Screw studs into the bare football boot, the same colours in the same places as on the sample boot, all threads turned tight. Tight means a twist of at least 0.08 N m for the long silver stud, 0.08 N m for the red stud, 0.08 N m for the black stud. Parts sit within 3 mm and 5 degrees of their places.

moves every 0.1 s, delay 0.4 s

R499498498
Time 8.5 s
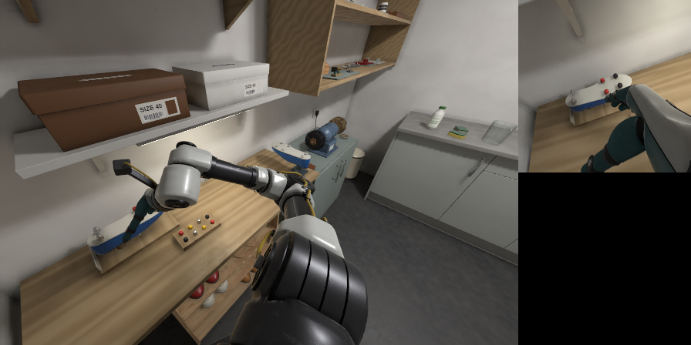C536 R417596323436569467473519594096t515488623i521606624m504606625r487607622l472604602e522590342

hold
Ri501500500r500489501l500498501
R499499499i502500500m501500500r500458494l502476507
Ri502500500m502500500r502437467l506446496
Rm502500500r503450447l507439468
Rr502477457l505462455
Rl501489465
Rl500500486
Rr500500498l500501494
Rr500500498
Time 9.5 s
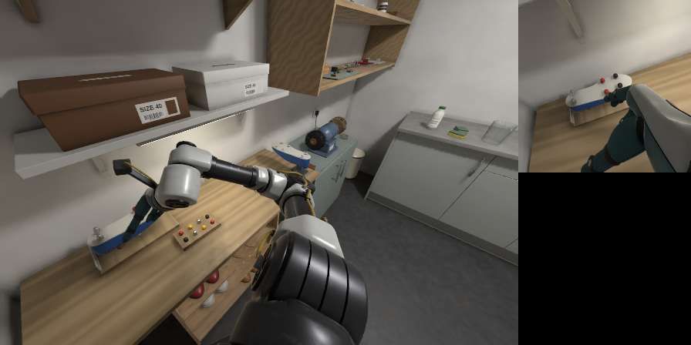C536 R417596324436569467473519594096t515488623i523606624m506606625r490540580l478541586e522590342

R498499497499500501500r500500498
R497498495496501502500r500500498
R496498493494501503500
R496498491491501504500r500500498
R495499490488502505500r500501499
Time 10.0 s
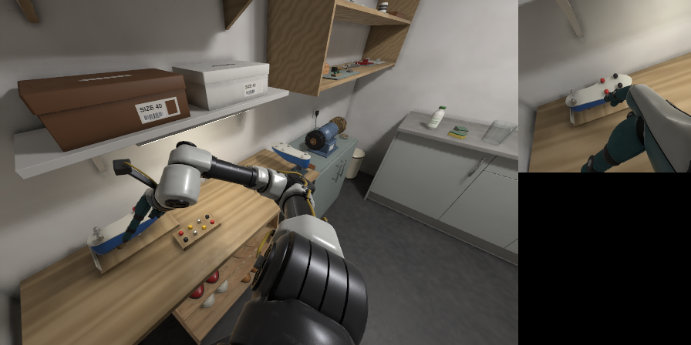C536 R417596324436569467473519594096t515488623i523606624m506606625r490539569l478539560e522590342

R494498489485503506500r500501499
R492496487482504507500
R492495485479504507500
R492495485476505508500
R492493486473506508500
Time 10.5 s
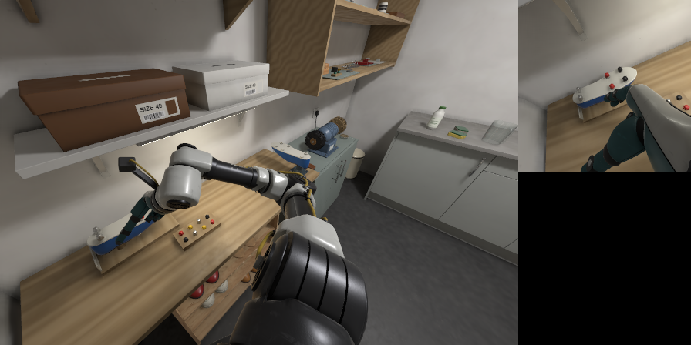C536 R415596320430559459473531591096t515488623i523606624m506606625r490540567l478539560e524590342

R492491486470507508500
R492490487468508508500
R493489490465509508500
R493487493462510508500
R494486497459511507500
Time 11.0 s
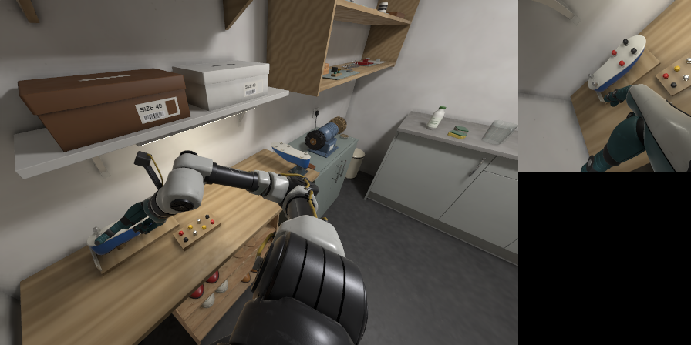C536 R411592313419528448475563573096t515488623i523606624m506606625r490540566l478539560e526591341

R494486500456511507500
R494486505454512506500
R495487510451513506500
R496488515450513505500
R498491521449514505500
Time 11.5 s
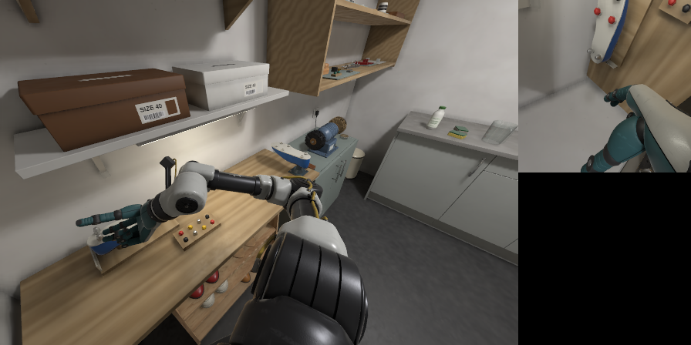C536 R407585310410484460472593524096t515488623i523606624m506606625r490540566l478539560e529592340

R499493525448514506500
R500496529447515506500
R502499532448515507500
R504503536448515508500
R506507538448515509500e509506493
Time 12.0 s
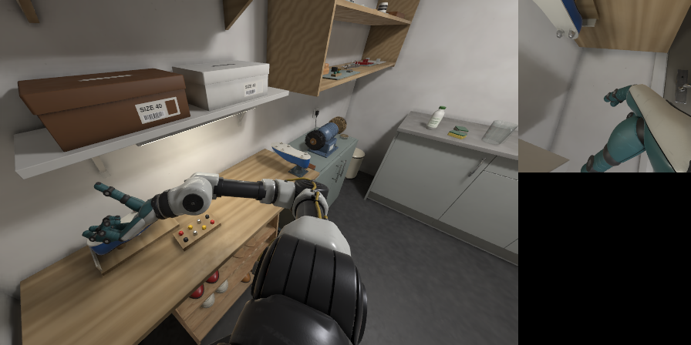C536 R406579321409460510460578452096t515488623i523606624m506606625r490540566l478539560e534591339

R508510540449516510500e508504495
R510512540452517511500e508502495
R513516540454517513500e508502495
R516519541456518514500e508501496
R519520540459519515500e508501496
